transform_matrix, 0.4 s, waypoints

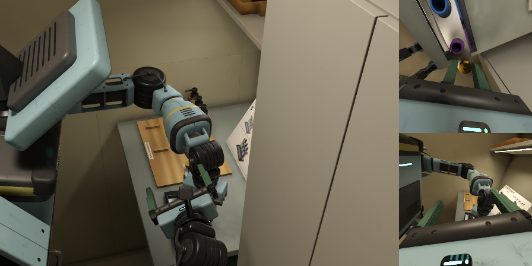R 370 -91 410, -8 99 -7, 94 10 34, 110. L 465 53 141, 0 0 -100, 86 -51 0, 34. Base. Camera 282 -795 1081, 15 78 -60, 98 -17 2
right matrix: -0.340 0.937 -0.083 0.370 0.035 0.101 0.994 -0.091 0.940 0.335 -0.067 0.410; gripper: 0.110
left matrix: 0.511 0.860 0.001 0.465 0.860 -0.511 -0.001 0.053 0.000 0.001 -1.000 0.141; gripper: 0.034
base: 0.000 0.000 0.000

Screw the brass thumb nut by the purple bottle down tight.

right matrix: -0.337 0.938 -0.083 0.370 0.038 0.101 0.994 -0.091 0.941 0.332 -0.069 0.410
left matrix: 0.438 0.899 0.000 0.464 0.899 -0.438 0.001 0.054 0.000 -0.001 -1.000 0.141; gripper: 0.000
